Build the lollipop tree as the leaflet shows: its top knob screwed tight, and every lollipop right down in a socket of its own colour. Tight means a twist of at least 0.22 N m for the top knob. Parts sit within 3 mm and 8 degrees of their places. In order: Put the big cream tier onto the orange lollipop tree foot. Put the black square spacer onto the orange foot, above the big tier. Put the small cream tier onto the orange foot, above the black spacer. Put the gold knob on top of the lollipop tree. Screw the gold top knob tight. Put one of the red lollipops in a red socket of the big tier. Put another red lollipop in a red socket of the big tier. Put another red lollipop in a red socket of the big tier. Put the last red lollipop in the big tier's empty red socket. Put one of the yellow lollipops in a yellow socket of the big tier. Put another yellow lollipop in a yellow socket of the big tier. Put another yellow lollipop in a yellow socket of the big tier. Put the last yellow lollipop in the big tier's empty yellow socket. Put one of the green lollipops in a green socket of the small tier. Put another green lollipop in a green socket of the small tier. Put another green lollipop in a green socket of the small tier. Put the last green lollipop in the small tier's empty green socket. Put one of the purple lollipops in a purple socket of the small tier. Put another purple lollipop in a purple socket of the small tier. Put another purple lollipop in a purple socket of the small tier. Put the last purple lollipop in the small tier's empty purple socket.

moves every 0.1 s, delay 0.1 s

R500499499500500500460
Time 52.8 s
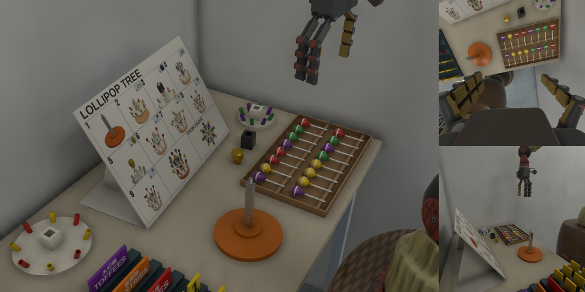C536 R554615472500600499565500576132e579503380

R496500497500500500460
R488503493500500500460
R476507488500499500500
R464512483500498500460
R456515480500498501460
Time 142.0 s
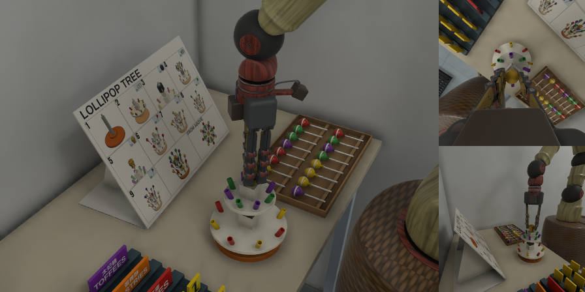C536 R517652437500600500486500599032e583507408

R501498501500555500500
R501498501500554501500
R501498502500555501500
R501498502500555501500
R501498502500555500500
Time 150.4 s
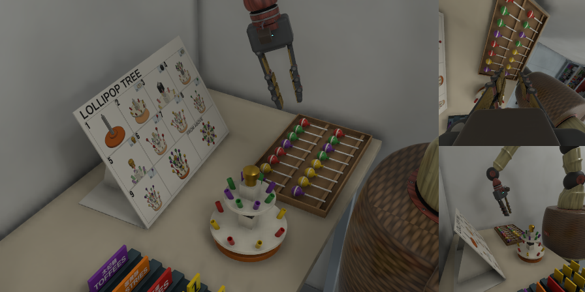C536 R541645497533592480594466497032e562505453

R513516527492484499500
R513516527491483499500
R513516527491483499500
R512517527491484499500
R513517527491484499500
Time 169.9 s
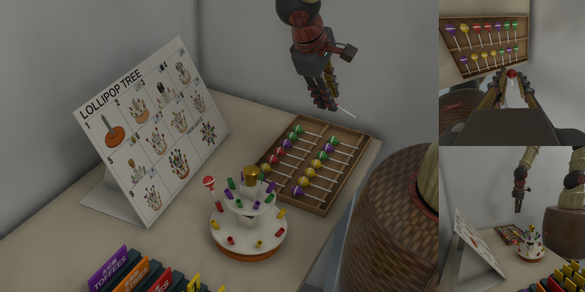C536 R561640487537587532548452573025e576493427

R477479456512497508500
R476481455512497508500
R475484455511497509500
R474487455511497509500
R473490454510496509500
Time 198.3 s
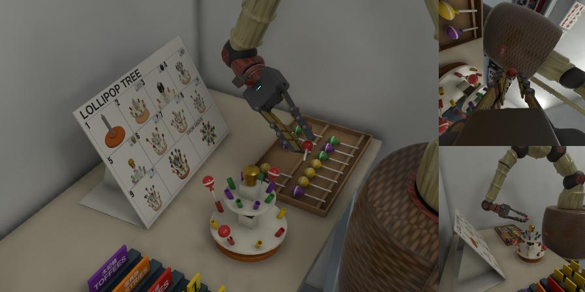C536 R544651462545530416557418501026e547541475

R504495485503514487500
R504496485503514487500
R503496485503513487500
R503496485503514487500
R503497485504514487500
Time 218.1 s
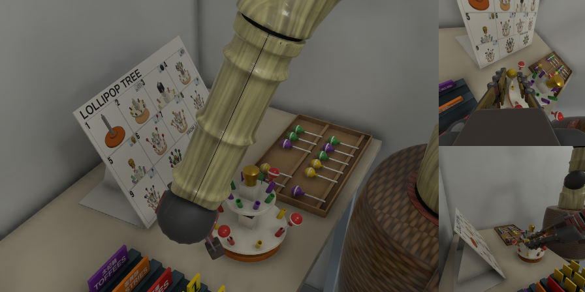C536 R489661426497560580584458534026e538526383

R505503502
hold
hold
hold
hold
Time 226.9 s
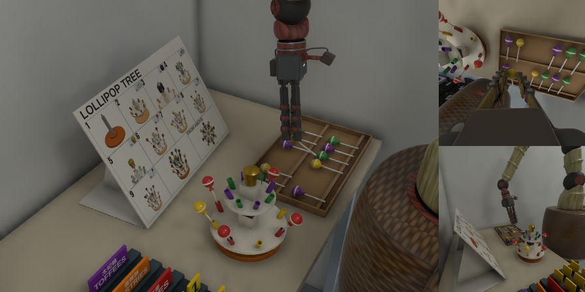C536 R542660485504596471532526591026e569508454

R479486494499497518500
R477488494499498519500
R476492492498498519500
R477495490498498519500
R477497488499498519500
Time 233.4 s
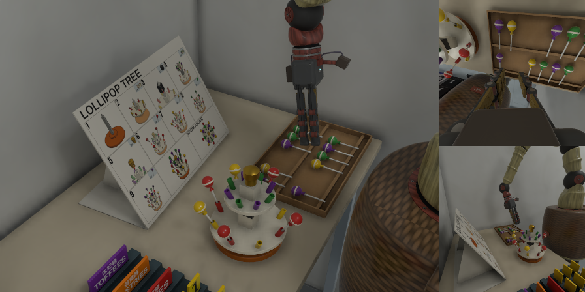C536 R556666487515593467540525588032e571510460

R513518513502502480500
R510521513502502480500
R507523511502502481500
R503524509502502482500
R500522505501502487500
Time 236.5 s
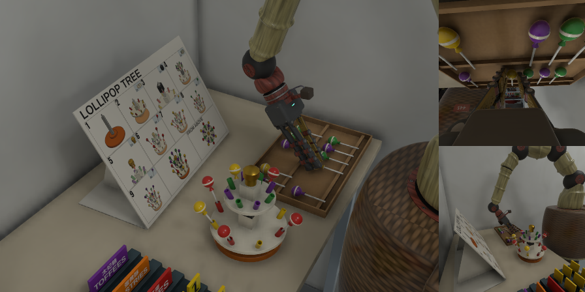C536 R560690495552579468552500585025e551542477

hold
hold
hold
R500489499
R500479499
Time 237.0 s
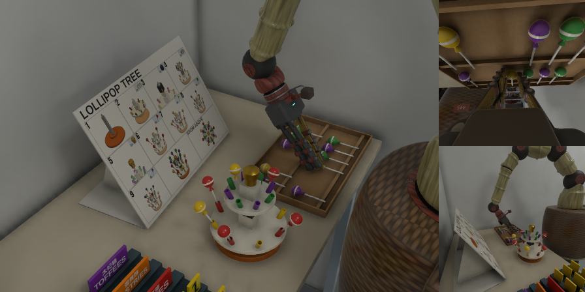C536 R560690495552579468552500585025e551542477

R498470497502503498500
R498466494503506496500
R495465489504510493500
R493469484505513491500
R493474482506515489500
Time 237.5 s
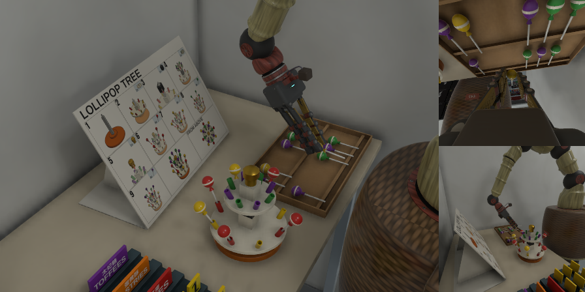C536 R559674492554577467561491579025e553531471

R494479481507516489500
R496482482507515490500
R497485482507515490500
R498486483507515490500
R498488484507515490500
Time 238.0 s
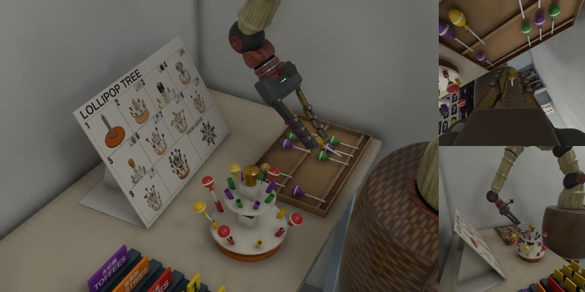C536 R556664483558572462576469557025e551526465

R498489484507515491500
R498491484508515491500
R499491485508515490500
R499492486507515490500
R499493487507515491500
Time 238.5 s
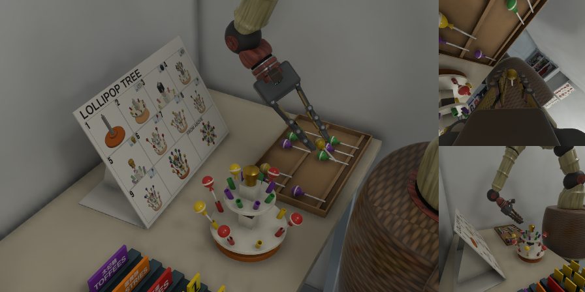C536 R554659475560567456580448529025e550524462

R499494487507515491500
R499494487508515491500
R499494487508515490500
R499495487508515491500
R499496487507515491500
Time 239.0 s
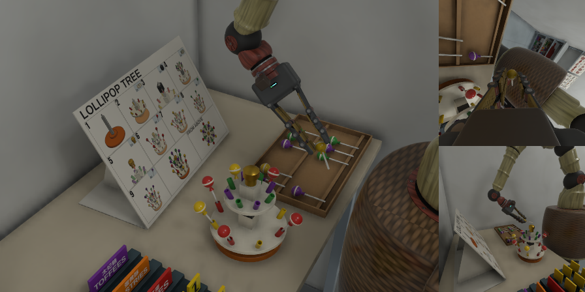C536 R553657468558564449574432499025e549523461

R499496488507515491500
R498496489508515491500
R498496489508515491500
R498496489507515491500
R499497489507515491500
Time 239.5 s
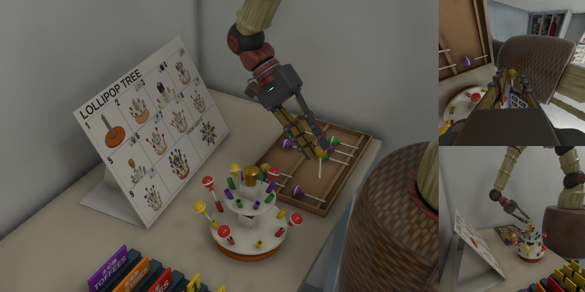C536 R552656462554562443557423470025e550522460

R498498490508515491500
R498498490508515491500
R497498490508515491500
R497498490508515491500
R497498490507515491500
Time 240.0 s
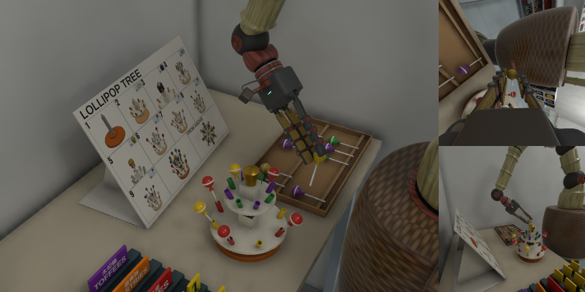C536 R550655457548562438532422446025e551521460

R497499491507516491500
R497499492508516491500
R497499492508515491500
R497499492508515491500
R496500492507515491500
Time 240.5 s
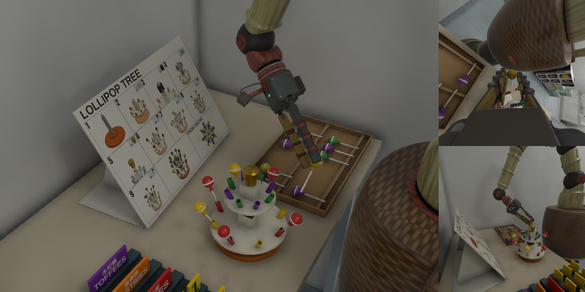C536 R548655453541564435501428430025e553519459

R495500493507515491500
R495501493508515491500
R496501494508515491500
R496502494508515491500
R496502494508515491500
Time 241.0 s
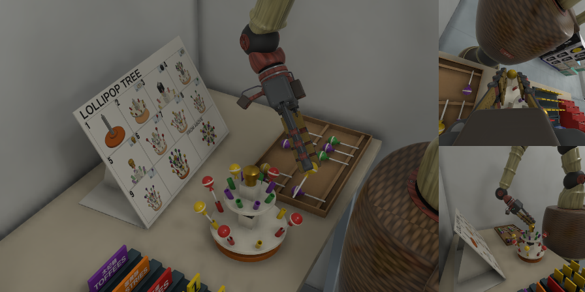C536 R546656449534567434469441425025e554517457

R495503495508515491500
R496503496507515491500
R497504497507514491500
R497505498507513492500
R496508498505509495500
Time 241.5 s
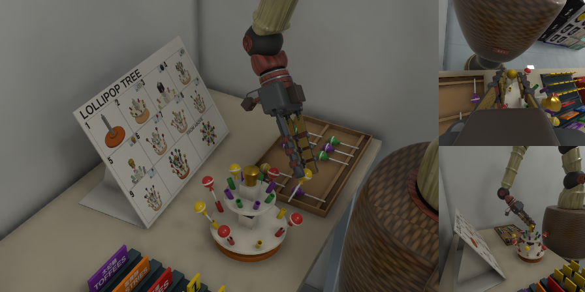C536 R543659447528571435441460430025e555516456

R495511498
R497508499
hold
hold
hold
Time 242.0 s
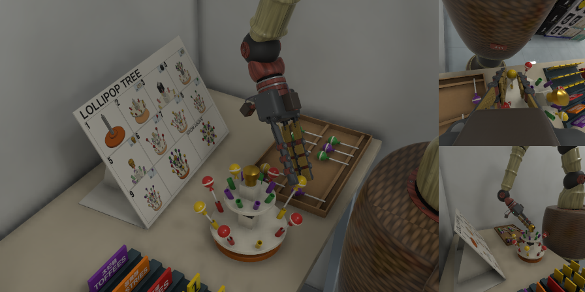C536 R541663447527572436436464432025e553518456

hold
hold
hold
hold
hold
hold
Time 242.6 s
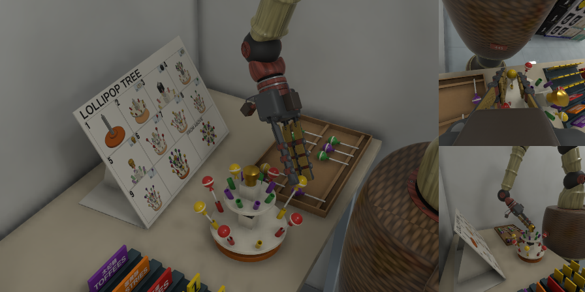C536 R541663447527572436436463432025e553518456

R501502499
R500506499
R498509499
R497509499
R496509499
R496509499
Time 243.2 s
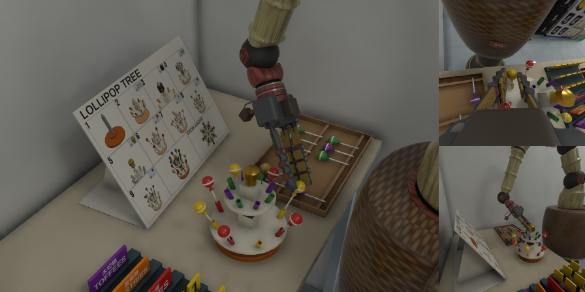C536 R540666446527572436436463432025e551521458

R498506499
hold
R501499500
hold
R501499500501500500515
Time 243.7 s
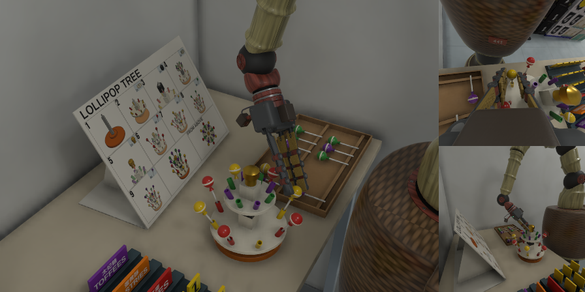C536 R539669446527572436436463432025e549523459

R500499500501500500507
hold
hold
hold
hold
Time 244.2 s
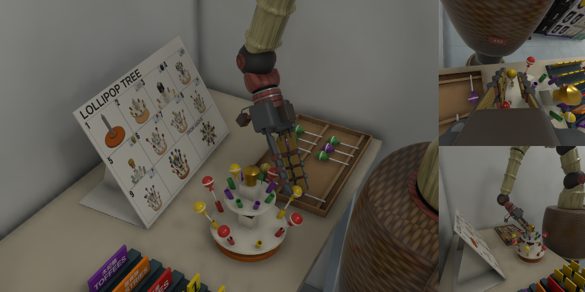C536 R539669446527572436436464432030e549523458

R502497500
R503490503
R503484506499500500500
R502483507497496503500
R502486505495491506500
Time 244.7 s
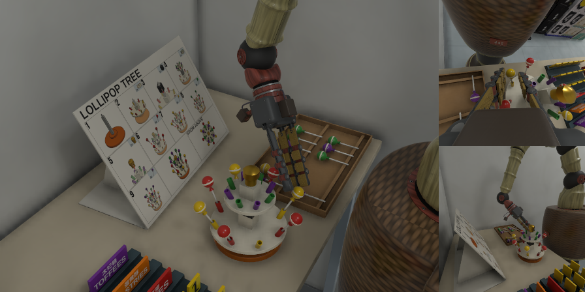C536 R539666448527572436436464432032e551521458

R501489504493487507500
R500490504493485508500
R500490504492485509500
R501489504492485509500
R502490504492485509500
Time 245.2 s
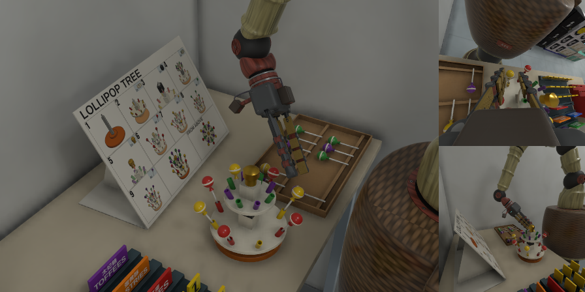C536 R539660450532568434458448426032e550520458

R501490505492485509500
R501490505492485509500
R501490505492485509500
R501490505492485509500
R501490506492486509500
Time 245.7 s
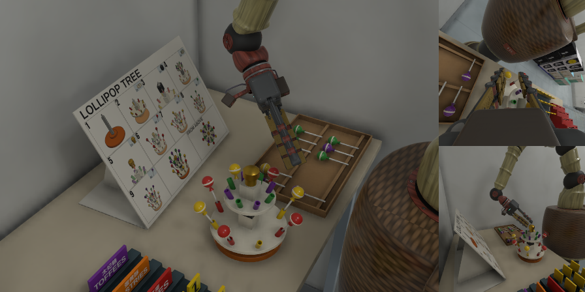C536 R539656453539564434489432427032e549520458

R501490506492486508500
R502491507492485508500
R501491507492485509500
R501491509493485509500
R501492509493485509500
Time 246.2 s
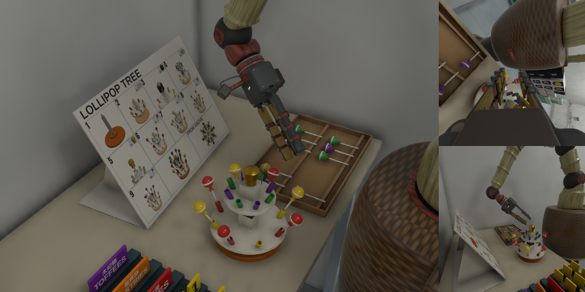C536 R539651457546562436519423439032e547521458

R501493510492485509500
R501494510492485509500
R501496511492486509500
R501497512492486509500
R501498512492485509500
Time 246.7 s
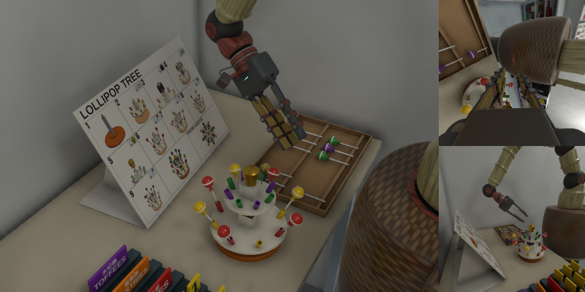C536 R539648463553561441547421460032e546521458

R500499512492485509500
R500500512493485509500
R500502512493485509500
R499503512492485509500
R499505512492485509500
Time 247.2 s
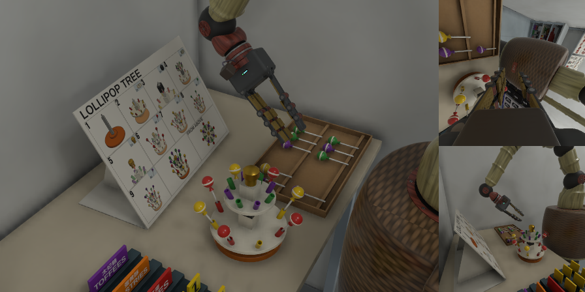C536 R539649469558562447567427487032e544523459

R499506512493485509500
R499507511493485509500
R498507511492485509500
R498508511492486509500
R498509511493486509500
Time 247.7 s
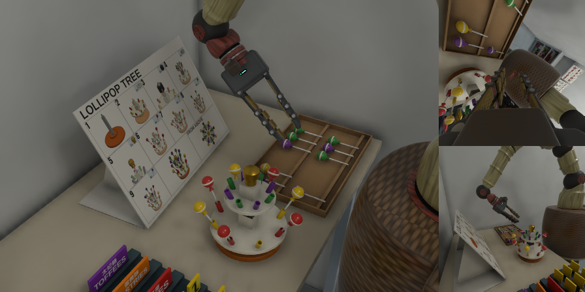C536 R537653476561564454577439517032e542526460

R498510511493485510500
R497510510492485510500
R497511510492485509500
R496513510493486509500
R495514509493486510500
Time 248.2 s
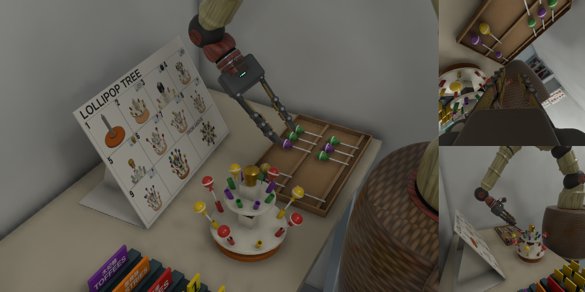C536 R535659482561568460578457546032e540529462

R495515509493485510500
R496516509493485510500
R495517509492485510500
R494518509492486510500
R493521509493486510500
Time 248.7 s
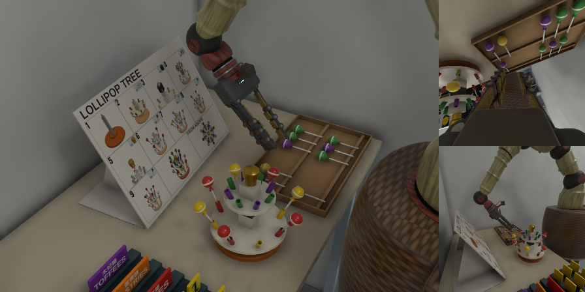C536 R532668487559573466567479571032e538534464

R494523507493486510500
R494523506494486509500
R496522504496490507500
R498518501498495504500
R500510500499498502500
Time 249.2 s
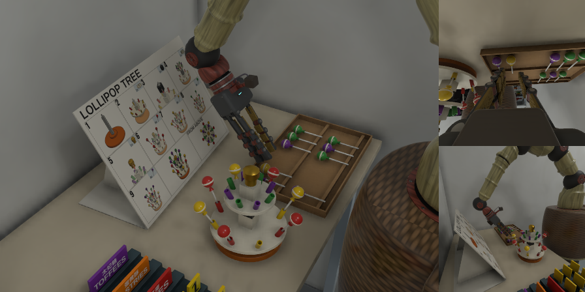C536 R528680491555578470550498586032e535541467

R500502500
R501499500
hold
hold
hold
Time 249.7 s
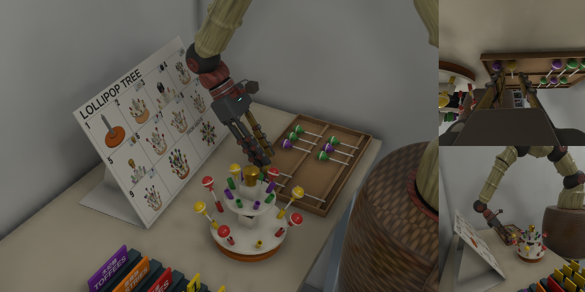C536 R528684491554579470549500587032e535543467

R502505499500500501496
R503511500
R503514500
R502512500
R501507499
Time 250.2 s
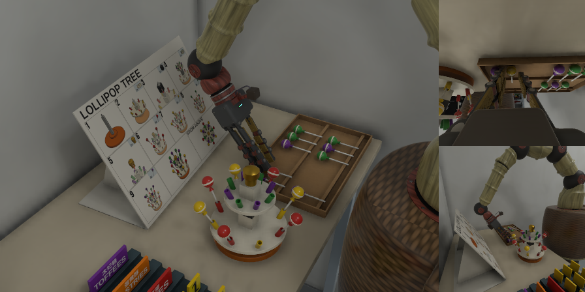C536 R529688491553579470549500587032e534546469

hold
hold
hold
hold
R501498500501500500494
hold
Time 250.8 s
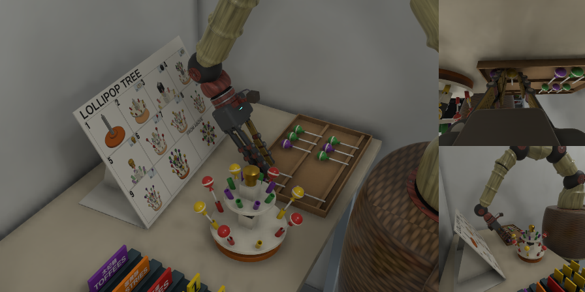C536 R529690491553579470549500587028e534548469

R501498499500500500500
hold
hold
R501499500
R501499500500500500494
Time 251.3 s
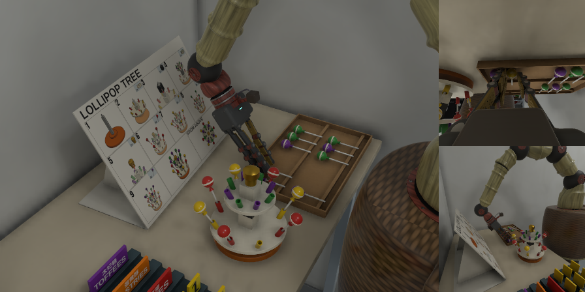C536 R529690491553579470549500587026e534548469

hold
hold
hold
R501490499
R501480499500499500500
R501472499498497500500
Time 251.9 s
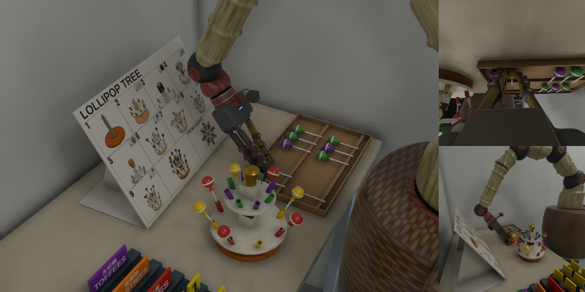C536 R529689491554579470549500587026e534547468

R503469497495495500500
R504468493491491500500
R505469488488488500500
R505471485487486500500
R505472483487486500500
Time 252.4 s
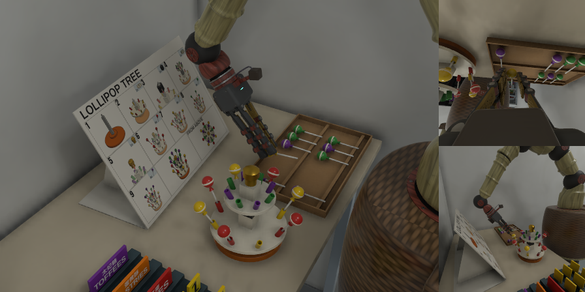C536 R530674488557576469537510592026e536537464

R505474482487486500500
R505476480487486499500
R505478480487486499500
R505479480487486499500
R505480480486486500500
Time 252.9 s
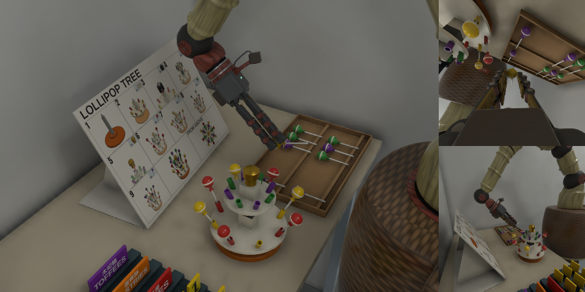C536 R532661478565568468512532594026e535530458

R505481479486486500500
R505482479487487499500
R504483479487487499500
R503485480487486500500
R503486479487486500500
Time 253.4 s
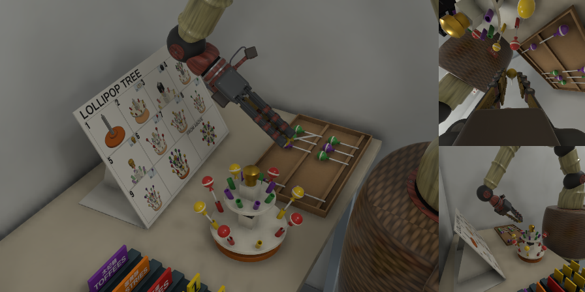C536 R534651468574560470489554583026e534525450

R503486479487486499500
R503487479487486499500
R503488478487487499500
R502489478487487500500
R502490478487487500500
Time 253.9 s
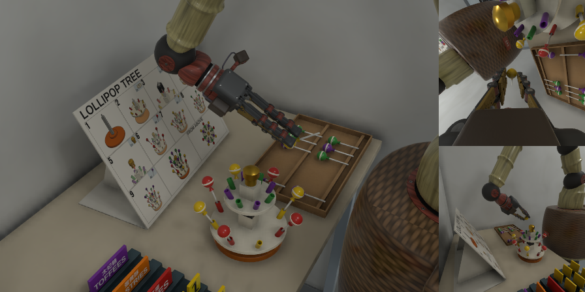C536 R535645456582553477471572563026e531521441

R502490478487486500500
R501491478486486499500
R500492478486487499500
R500494479487487500500
R500494479487487500500
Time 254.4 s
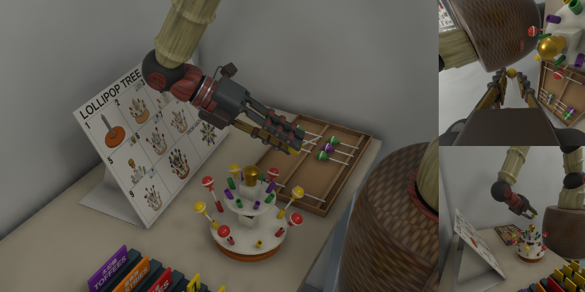C536 R534641444587548486459584534026e528519431

R500495478487486500500
R499496478487486500500
R499497478487487499500
R498498478487487499500
R498500479486487500500
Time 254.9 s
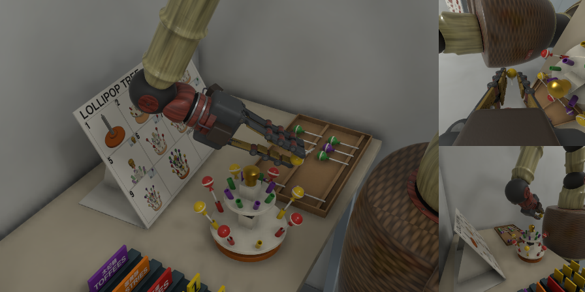C536 R533639433589545498455589502026e525518420

R497501479486487500500
R497502480487487500500
R496503480487486500500
R495505481487486500500
R495506482487487500500
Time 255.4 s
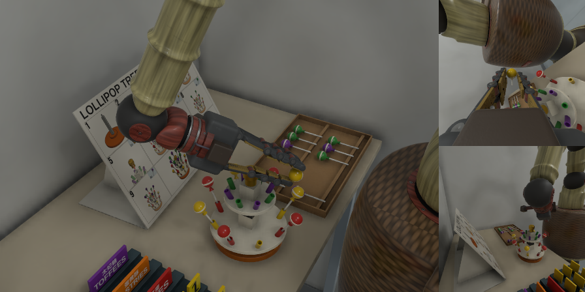C536 R531640422589545510460586469026e523518408

R494508483486487500500
R493509485486487500500
R493510486487487500500
R493511488487487500500
R493512489487487500500
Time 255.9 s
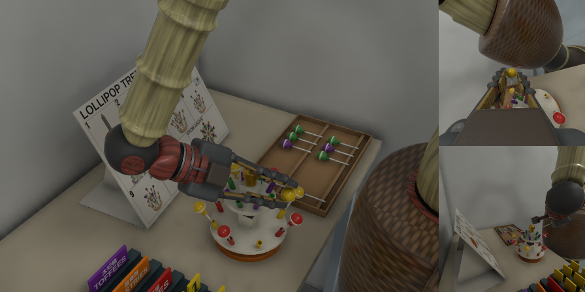C536 R527646413585548521472575440026e520521399

R493513491486487500500
R493514493486486500500
R493514495487486501500
R493514496487487501500
R494514497487487500500
